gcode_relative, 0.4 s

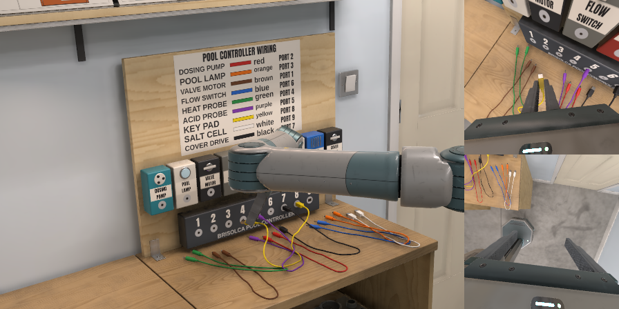R 424 -378 560, 0 0 -100, 0 -100 0, 128. L 714 318 108, 33 26 -91, 63 -78 0, 14. Base. Camera -643 1184 783, 82 -49 -29, -53 -85 -5

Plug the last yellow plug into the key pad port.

T2 G91 G1 X17.1 Y-66.3 Z20.2 A0.0 B0.1 C-10.1 S0.0
